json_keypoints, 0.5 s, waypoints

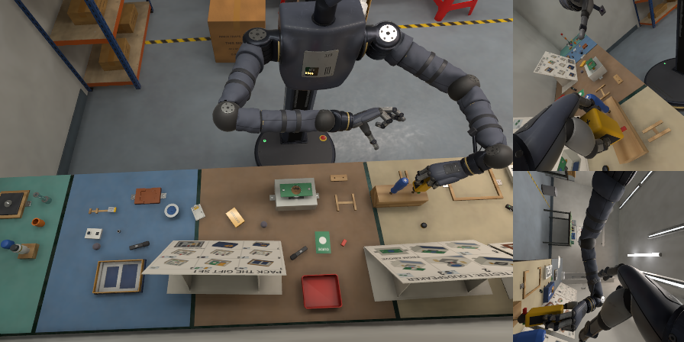R 419 192 1115, 53 76 -38, -62 65 44, 96, tips 15 -12 123, 24 105 124, 6 106 125, -9 41 66, -21 39 60. L 542 351 986, 0 0 -100, 0 100 0, 36, tips 15 -20 124, 23 -71 126, 6 -71 125, -10 -42 56, -22 -41 51. Base. Camera 936 -242 1961, -43 -1 -91, 4 100 -3
{"right": {"points": [355.2, 100.9, 1160.4, 454.7, 153.9, 1089.3, 383.3, 229.7, 1140.4], "thumb": [15.0, -12.3, 123.0], "index": [23.9, 105.4, 124.3], "middle": [6.1, 106.3, 125.3], "ring": [-9.5, 40.5, 66.2], "little": [-21.0, 39.0, 59.9]}, "left": {"points": [541.6, 351.8, 1105.6, 541.8, 379.3, 985.5, 541.6, 323.1, 985.7], "thumb": [14.7, -19.9, 124.4], "index": [23.3, -71.1, 125.6], "middle": [6.4, -71.2, 125.2], "ring": [-10.4, -41.9, 56.1], "little": [-21.8, -41.2, 50.7]}, "base": [0.0, 0.0, 0.000]}

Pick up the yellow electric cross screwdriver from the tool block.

{"right": {"points": [410.2, 73.5, 1154.9, 441.2, 137.2, 1042.0, 463.1, 195.0, 1140.2], "thumb": [14.9, -12.0, 123.1], "index": [23.5, 105.5, 124.3], "middle": [5.4, 106.3, 125.3], "ring": [-9.5, 40.7, 66.2], "little": [-21.4, 38.7, 60.1]}, "left": {"points": [541.6, 351.0, 1105.9, 541.9, 371.1, 985.8, 541.4, 329.9, 986.0], "thumb": [17.3, -45.5, 117.3], "index": [21.8, -57.4, 122.4], "middle": [6.0, -58.4, 120.8], "ring": [-9.7, -41.2, 56.4], "little": [-21.8, -42.2, 50.7]}}
